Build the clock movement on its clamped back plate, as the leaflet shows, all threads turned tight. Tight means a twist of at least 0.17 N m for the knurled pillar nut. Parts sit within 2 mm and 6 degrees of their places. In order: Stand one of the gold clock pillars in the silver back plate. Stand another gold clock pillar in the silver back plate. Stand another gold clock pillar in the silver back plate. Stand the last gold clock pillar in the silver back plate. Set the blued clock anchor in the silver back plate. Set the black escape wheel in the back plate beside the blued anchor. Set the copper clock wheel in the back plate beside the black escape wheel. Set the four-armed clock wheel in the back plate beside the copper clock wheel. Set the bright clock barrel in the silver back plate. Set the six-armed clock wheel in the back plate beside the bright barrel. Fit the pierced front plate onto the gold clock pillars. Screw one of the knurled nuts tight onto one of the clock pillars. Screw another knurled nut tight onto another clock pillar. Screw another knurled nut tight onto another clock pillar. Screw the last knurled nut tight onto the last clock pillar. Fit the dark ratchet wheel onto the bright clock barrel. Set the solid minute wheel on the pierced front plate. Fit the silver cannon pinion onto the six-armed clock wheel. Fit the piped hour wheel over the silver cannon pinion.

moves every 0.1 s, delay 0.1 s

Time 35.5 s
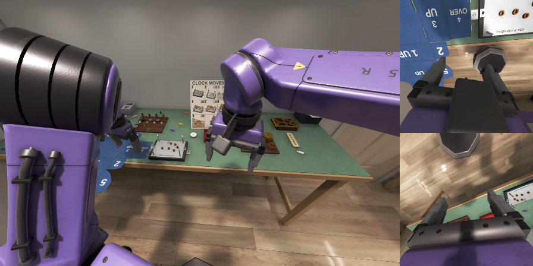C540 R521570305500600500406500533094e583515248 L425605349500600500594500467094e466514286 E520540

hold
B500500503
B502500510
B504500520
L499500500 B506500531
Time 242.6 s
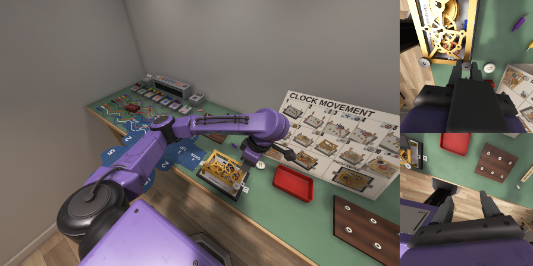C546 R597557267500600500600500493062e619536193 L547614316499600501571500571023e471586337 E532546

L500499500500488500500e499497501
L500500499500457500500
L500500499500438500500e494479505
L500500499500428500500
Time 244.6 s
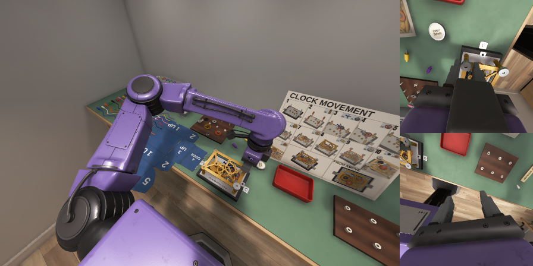C546 R597557267500600500600500493062e619536193 L547614316500600499454500411031e466548334 E532546

L500500500500423500500e502472485
L500500501500423500500
L500500501500424500500e504471481
L499499501500424500500
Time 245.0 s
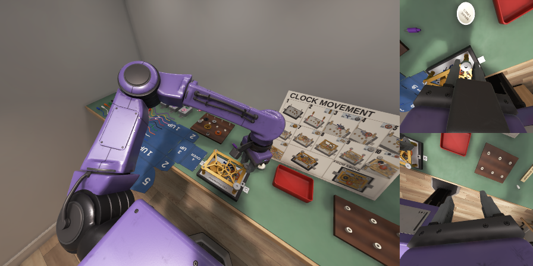C546 R597557267500600500600500493062e619536193 L547614316500600500529500404031e467538329 E532546

L499499500500426500500e506472478
L499499500500433500500
L500500500500445500500e506481482
L500500501500465500500
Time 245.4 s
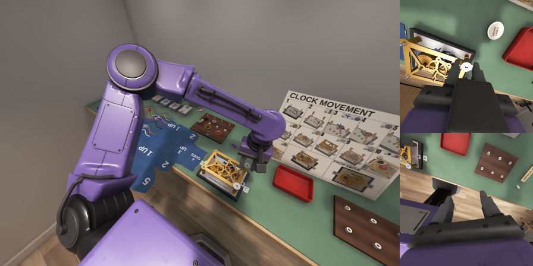C546 R597557267500600500600500493062e619536193 L547613316500600500592500460031e469528322 E532546

L500500500500482500500
hold
hold
L500500500
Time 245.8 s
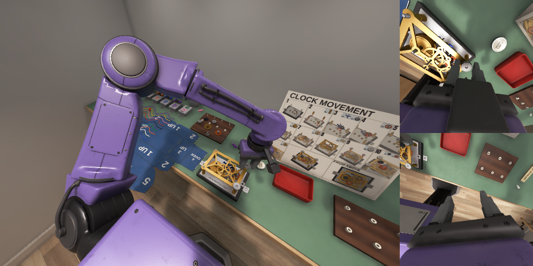C546 R597557267500600500600500493062e619536193 L547613316500600500600500500031e470525318 E532546

hold
L500500500500508500469
L501500500500522500500
L501500500500541500500e495516516
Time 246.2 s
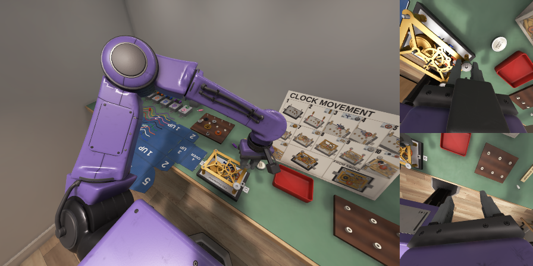C546 R597557267500600500600500493062e619536193 L547613316500600500600500495023e470525319 E532546

L500500500500557500500
L500500500500568500500e493528524
L500500500500574500500
L500500500500576500500e495532522
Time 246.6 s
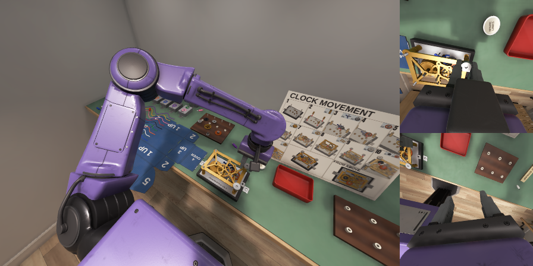C546 R597557267500600500600500493062e619536193 L547614316500600500577500436023e468531324 E532546

L500500500500576500500
L500500500500576500500e497533518
L500500500500576501500
L500500500500576501500e499531514
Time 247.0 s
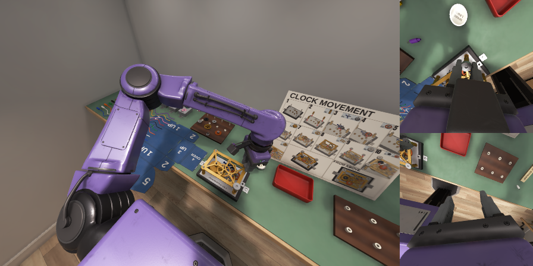C546 R597557267500600500600500493062e619536193 L547614316500600500511500401023e466541331 E532546

L500500500500576500500
L500500500499576500500e499532512
L500500500499576500500
L499500500500576500500e502531508
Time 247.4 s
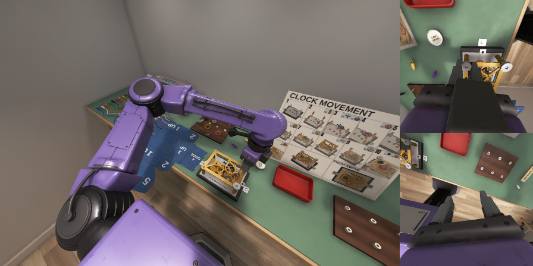C546 R597557267500600500600500493062e619536193 L547614316500600500423500436023e466551335 E532546

L499500500500576500500
L499500500500576500500e501532506
L499500500500577500500
L499500500500577500500e504530503
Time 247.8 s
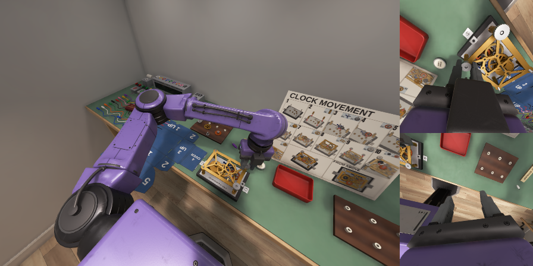C546 R597557267500600500600500493062e619536193 L547614316500600500402500518023e466561338 E532546

L500500500500577500500
L500500500500576500500e506531501
L500500500500576500500
L500500501500576500500e504532499
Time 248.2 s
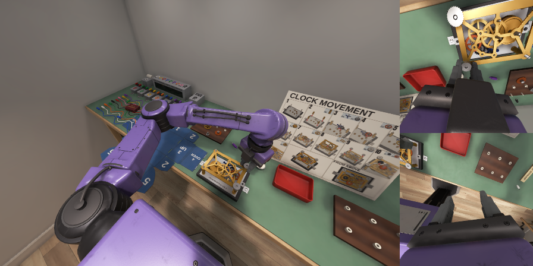C546 R597557267500600500600500493062e619536193 L547614316500600501452499587023e467571339 E532546

L500500501500576500500
L500500501500576500500e506532496
L500500501500576500500
L500500501500571500500
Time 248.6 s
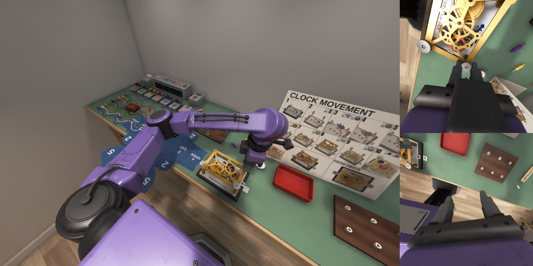C546 R597557267500600500600500493062e619536193 L547613316500600500536500593023e469580338 E532546

L500500500500562500500e506525494
L500500500500538500510
L500500500500506500508
L500501500500474500500
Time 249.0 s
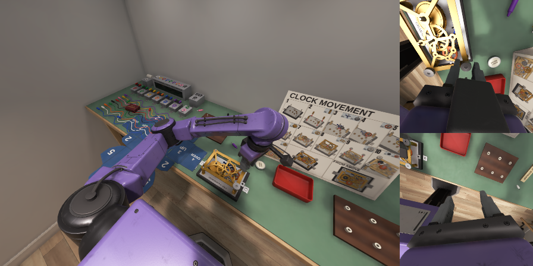C546 R597557267500600500600500493062e619536193 L547614316500600501583500556031e471589336 E532546

L500500500500450500500e494482505
L500500500500436500500
L500500500500430500500
L500500500500429500500e494474504
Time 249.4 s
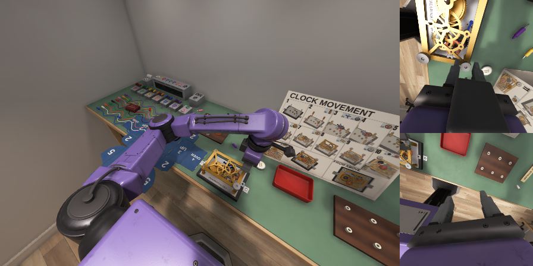C546 R597557267500600500600500493062e619536193 L547614316500600501544500590031e470584337 E532546

L500499500500429499500
L500499500500429499500
L500500499500429500500e495472501
L500500499500429500500
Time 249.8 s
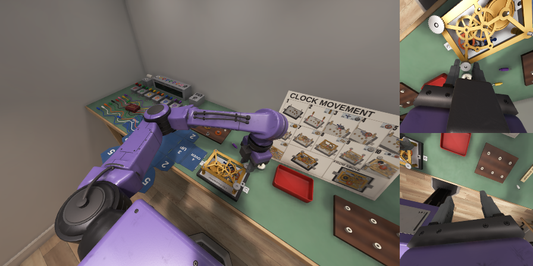C546 R597557267500600500600500493062e619536193 L547614316500600501464499593031e468575339 E532546

L500500500500429500500e496474499
L500499500500428500500
L499499500500428500500e498475497
L500499500500428500500
